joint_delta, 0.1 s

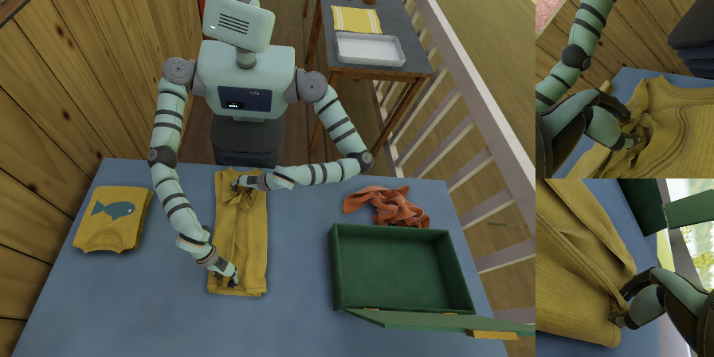R joints 82 21 -48 46 90 -63 -32, 708 -13 823, 30 -10 -95, 27 96 -2, 29, tips 13 18 104, 17 60 105, 3 61 105. L joints 59 51 -54 120 105 -56 -15, 390 10 837, -3 -28 -96, 9 96 -28, 29, tips 12 -18 104, 18 -60 105, 3 -60 105. Torso joints 170. Base. Camera 875 85 1697, -53 2 -85, -5 100 5

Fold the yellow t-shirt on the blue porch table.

R500502501504503496503501t500500500i500501500m500500500 L504501500502500499508501t500500500i500500500m500500500 B500500500
